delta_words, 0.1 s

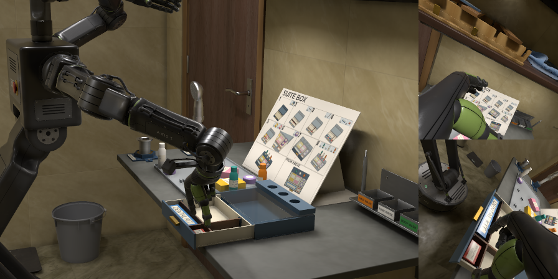R -13 528 1301, 13 99 3, -40 2 92, 47, tips 15 4 124, 15 90 126, 7 44 73, -10 42 63, -22 39 58. L -138 49 1838, 65 39 -65, -71 2 -70, 96, tips 15 12 123, 21 -106 124, 4 -106 125, -13 -107 122, -28 -104 102. Camera 598, 0 25 97, 100 -2 0

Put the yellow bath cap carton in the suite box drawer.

R right 7 up 19 away 21 tipaway 0 open 1t500499500i500500500m500500500r500500501l500500501 L right 0 tipaway 0
